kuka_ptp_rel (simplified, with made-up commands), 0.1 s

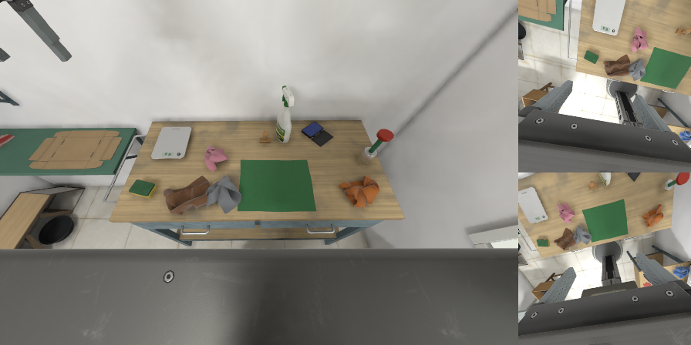R joints 160 -11 -138 69 -78 84 145, 454 -52 1525, 0 0 -100, 0 -100 0, 110. L joints -24 147 31 88 -84 50 119, 477 429 1414, 0 0 -100, 0 -100 0, 110. Torso joints 894. Base. Head 0 59. Camera 118 0 1574, 52 0 -86, 0 -100 0

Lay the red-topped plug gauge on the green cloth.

R: PTP_REL {A1 -0.43, A2 0.16, A3 0.06, A4 0.33, A5 0.13, A6 -0.80, A7 -0.34}
